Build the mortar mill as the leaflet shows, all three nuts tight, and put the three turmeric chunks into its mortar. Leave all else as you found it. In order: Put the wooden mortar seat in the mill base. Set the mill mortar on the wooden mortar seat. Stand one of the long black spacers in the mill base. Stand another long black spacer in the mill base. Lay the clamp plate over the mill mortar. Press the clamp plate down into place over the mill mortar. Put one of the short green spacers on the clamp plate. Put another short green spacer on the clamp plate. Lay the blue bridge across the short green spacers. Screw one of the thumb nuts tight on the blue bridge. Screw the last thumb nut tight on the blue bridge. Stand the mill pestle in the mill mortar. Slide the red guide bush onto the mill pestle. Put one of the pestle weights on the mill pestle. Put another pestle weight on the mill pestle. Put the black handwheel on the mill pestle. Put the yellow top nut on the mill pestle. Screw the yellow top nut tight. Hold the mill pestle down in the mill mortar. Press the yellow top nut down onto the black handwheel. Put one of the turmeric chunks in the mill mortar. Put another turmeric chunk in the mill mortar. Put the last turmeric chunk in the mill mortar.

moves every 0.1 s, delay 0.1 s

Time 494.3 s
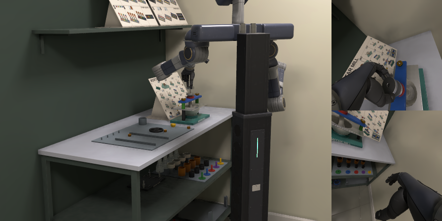C512 R652631939500600500461500592084t515497624i523596625m507596625r490540566l478539560e651623855 L537614959500600500514500401044t515485624i525426625m506425625r489457556l478458551e494579870

L500512499
L500506499
hold
hold
hold
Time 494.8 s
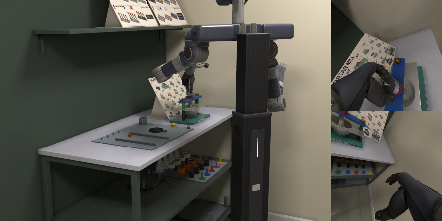C512 R652631939500600500461500592084t515497624i523596625m507596625r490540566l478539560e651623855 L536620959500600500514500401044t515485624i525426625m506425625r489457556l478458551e494582869

hold
L500500498t501486498i498507499m500507499
Lt500499500i500501500m500501500
L500500499t500502500i500499500m500499500
Lt500502500i501497500m500497500
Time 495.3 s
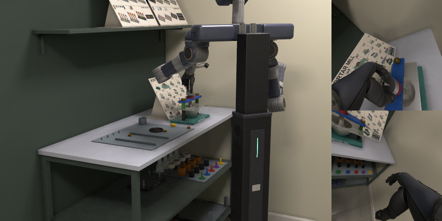C512 R652631939500600500461500592084t515497624i523596625m507596625r490540566l478539560e651623855 L537620959500600500514500401047t515487624i524426625m506425626r489457556l478458551e494582869

Lt500503500i500496500m500496500
L499497498t500506500i500491500m500492500r500501502l500501501
L499486498t500513500i500484500m500485500r501504503l501502505
L499473498t500519500i500478500m500479500r500501505l500501503
L495465492500499500500t501517499i499483500m500479500r500501503l501501506e492484502
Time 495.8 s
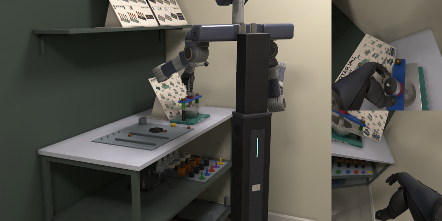C512 R652631939500600500461500592084t515497624i523596625m507596625r490540566l478539560e651623855 L536616959500600500514500401070t515497625i525412626m506412626r490459558l478460554e494581869

L490466483500498500500t500512498r500499505l501501504e487486496
L481485472500496499500i499495499e481500482
L474508463500495499500t500502499i500496499l500500502
L472521460500495500500r500500502l500500501
L473524461499495500500
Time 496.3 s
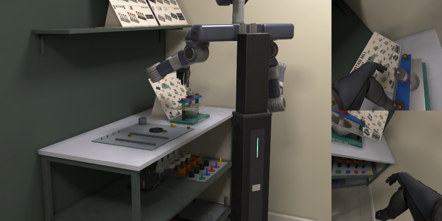C512 R652631939500600500461500592084t515497624i523596625m507596625r490540566l478539560e651623855 L527609945500600501521501402096t515512623i524395625m506394626r490459564l479461559e486580862

L474526462499495500500e487521459
L475526462499495500500r500501501e490520456
L475525462500495500500e495520454
L474525462500495500500e498519452
L474526462499494500500e501517451
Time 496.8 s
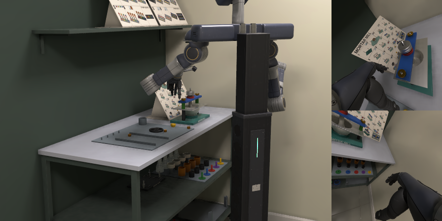C512 R652631939500600500461500592084t515497624i523596625m507596625r490540566l478539560e651623855 L513624924500600501530501405096t515512623i524394624m506394626r490460566l479461559e480592837

L475525463499495500500e505514450
L475525463500495500500e508512449
L474525462500495500500e511509449
L474525462499495500500e513504450
L474525462499495500500e514499453
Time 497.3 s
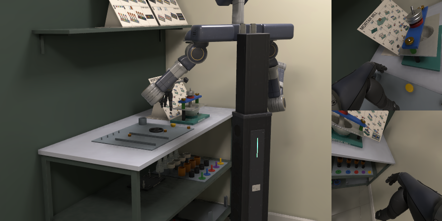C512 R652631939500600500461500592084t515497624i523596625m507596625r490540566l478539560e651623855 L498638904500600501540501408096t515512623i524394624m506394626r490460566l479461559e483600807

L475525462500494500500e514496455
L475524464500494500500e511491460
L478521469499496500500e501482469
L483518474499497500500e492476479
L490515484e492483489
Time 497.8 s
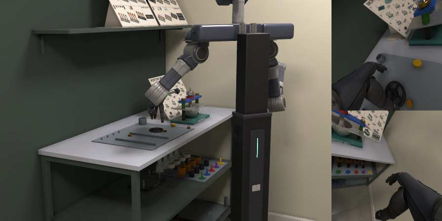C512 R652631939500600500461500592084t515497624i523596625m507596625r490540566l478539560e651623855 L485651885500600500548500412096t515512623i524394624m506394626r490460566l479461559e489596784

L497512494500499500500e495493498
L500507499e497498501
L501502500
L501500499
hold
hold
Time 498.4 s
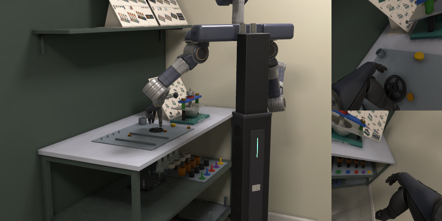C512 R652631939500600500461500592084t515497624i523596625m507596625r490540566l478539560e651623855 L484656882501600500549500413096t515512623i524394624m506394626r490460566l479461559e487591782

hold
L501506499t500495502
L501513498t500490503i500503501m500502500r500500499e499500502
L501515498500499501500t500497501r500500501e495497504
L501513499t500496501i500501500m500501500r500500501
L500509499t500493501i500503501m500503500r500500498l500500499
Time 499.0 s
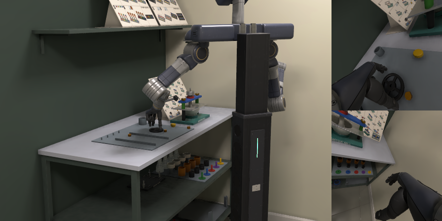C512 R652631939500600500461500592084t515497624i523596625m507596625r490540566l478539560e651623855 L484661882500600500550500413094t515505625i524397625m506396626r490460565l479461559e486591782

L500505499t500487502i500505501m500506500r500500497l501500497
Lt500502500i500502501m500499500r500500501l500500501
L501500499t500509498m500500499r500500502
Li500498499l500500502
Lt500505499m500501500
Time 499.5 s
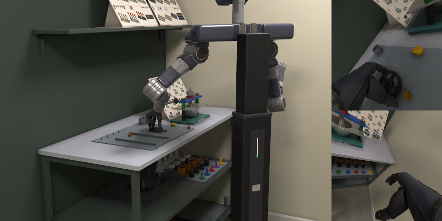C512 R652631939500600500461500592084t515497624i523596625m507596625r490540566l478539560e651623855 L484664882500600500550500413090t515503626i524399626m506398626r490460566l478461559e487592783

Lt500497500i500501500m500504501
L500500500t500495500i500504500m500506500
Li500505500m500505500
L501500499t500498500m500504500
L501500499i500504499m500505500
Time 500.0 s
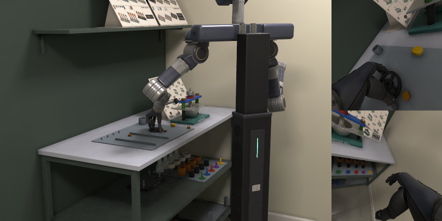C512 R652631939500600500461500592084t515497624i523596625m507596625r490540566l478539560e651623855 L484664882500600500550500413086t515504625i524403626m506403625r490460566l479461560e487592783

Lt500499499i500505500
Lt500496500i500505500m500505500
Lt500495500i500506500m500505500
Lt500501500i500501500
Lt500501500m500505500
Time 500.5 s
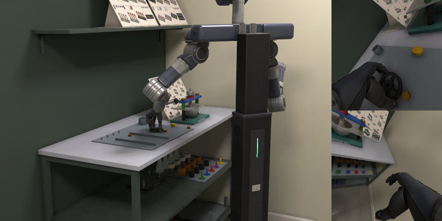C512 R652631939500600500461500592084t515497624i523596625m507596625r490540566l478539560e651623855 L484664882500600500550500413080t515502624i524408625m506407625r490460566l479461560e487592783

Lt500494501i500503501m500502501
Lt500484501i499508500m500505500r500500498l500500498
L500499499t501476500i499512500m500509499r500500497l501500497
L500499499t501475500i499513500m500511499
Li499514500m500511499r500500497l501499497
Lr500500497
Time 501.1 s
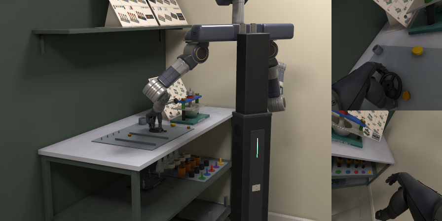C512 R652631939500600500461500592084t515497624i523596625m507596625r490540566l478539560e651623855 L484664882500600500550500413077t515500624i524409625m506409625r490460563l479461557e487592783

Ll500500498
L501497499r500500497l500500498
L501486499
L501473500r500499497l500499498
L504461504
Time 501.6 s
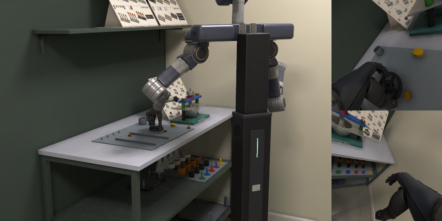C512 R652631939500600500461500592084t515497624i523596625m507596625r490540566l478539560e651623855 L484659882500600500550500413077t515500624i524409625m506409625r490460559l479460554e486591782

L507454509e483484509
L515457519500501500500r499499498l500499498
L522464529
L526470536
L527474538500501500500r500498499e488506555
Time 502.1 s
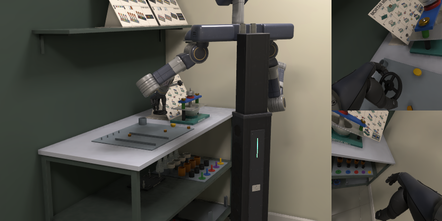C512 R652631939500600500461500592084t515497624i523596625m507596625r490540566l478539560e651623855 L491638892500600500549500413077t515500624i524409625m506409625r490459556l478458551e478587792

L528477538e490501558
L528477538500501500500e494499560
L528477538e499496560
L528476538501501501500e503492559
L528476539501501501500e506488557
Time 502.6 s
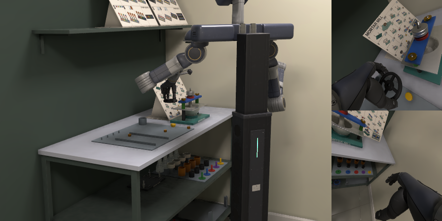C512 R652631939500600500461500592084t515497624i523596625m507596625r490540566l478539560e651623855 L506625914500600500548500412077t515500624i524409625m506409625r490457556l478458551e474588824

L528477539e510486555
L528477538500501500500e514484552
L528477538501502500500e517482549
L528476538e520481545
L528476538501501500500e524480543
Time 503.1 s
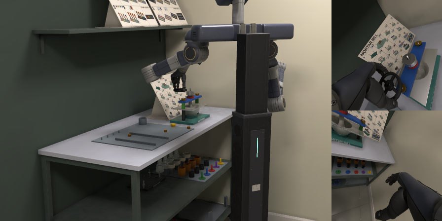C512 R652631939500600500461500592084t515497624i523596625m507596625r490540566l478539560e651623855 L521612937499600500546500411077t515500624i524409625m506409625r490457556l478458551e480579854

L527477537e526481539
L526479536500501500500e527481535
L522490530e525486527
L516502522501501500500
L507509511
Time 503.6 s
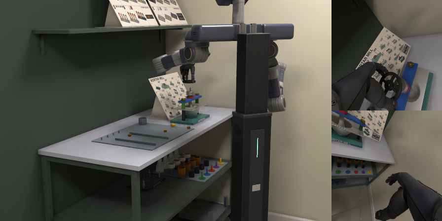C512 R652631939500600500461500592084t515497624i523596625m507596625r490540566l478539560e651623855 L535604956499600499545499411077t515500624i524409625m506409625r490457556l478458551e494569875

L501511501
L499508498
L499503498
hold
hold
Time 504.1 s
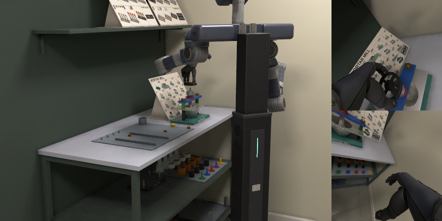C512 R652631939500600500461500592084t515497624i523596625m507596625r490540566l478539560e651623855 L536607958499600500544500410077t515500624i524409625m506409625r490457556l478458551e497571876

L500506499
L500512499t502477500
L500512498
L500509498
L499508499
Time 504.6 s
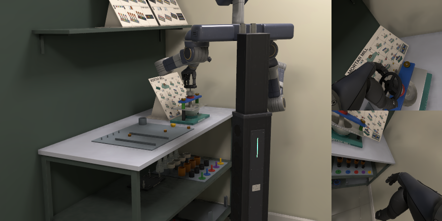C512 R652631939500600500461500592084t515497624i523596625m507596625r490540566l478539560e651623855 L537612958499600500544500410077t515500624i524409625m506409625r490457556l478458551e497573875

L499510499
L500511498
L500509498
L500505499
hold
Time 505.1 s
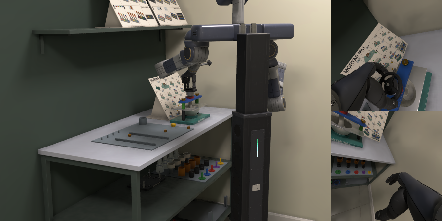C512 R652631939500600500461500592084t515497624i523596625m507596625r490540566l478539560e651623855 L536618958499600500544500410077t515500624i524409625m506409625r490457556l478458551e497576874

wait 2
Lt501488501i499507501m500505500
L499500498t500501500i500501500m500501500
Lt500502500i500499500m500499500
Lt500502500i500497500m500497500
L500500499t500502500i500496500m500496500
L500499499t500506500i500490500m500491500r500501502l500501501
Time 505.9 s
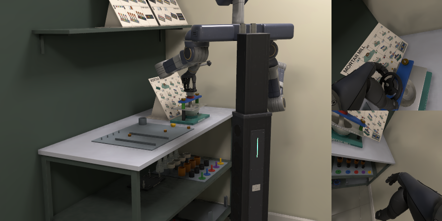C512 R652631939500600500461500592084t515497624i523596625m507596625r490540566l478539560e651623855 L536618958499600500544501410081t515503624i524407625m506407625r490457556l478458551e497576874

L500494499i500491500m500491500r500503503l501503503e499494502
L500490499r500501505l501502505
L500492498r500501503
Lr500499505l500500502
Lr500501505l500499503
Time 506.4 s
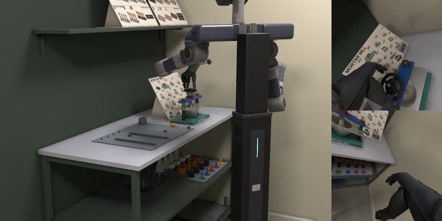C512 R652631939500600500461500592084t515497624i523596625m507596625r490540566l478539560e651623855 L537615958499600500544500410096t515509624i524396625m506397625r490459560l479461555e497574875

Lm501500500r500501505
Ll500500503
hold
L498493497t500490500i500508500m500508500
L496481494t500487500i500511500m500512500
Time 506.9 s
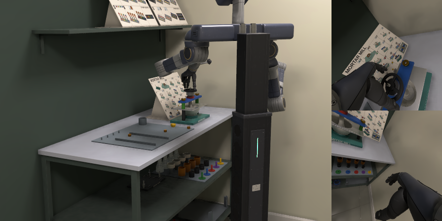C512 R652631939500600500461500592084t515497624i523596625m507596625r490540566l478539560e651623855 L537615958499600500544500410096t515509624i524397625m507397625r490460566l478460559e497574875

L491480483500501500500t500488500i500511500m500512500
L482493466500502500500t499490500i500510500m500512500
L476506456500503500500i500505500m500505500e469511466
L475514454500503500500i500504500m500505500
L475518454499503499500t500499500i500499500m500501500
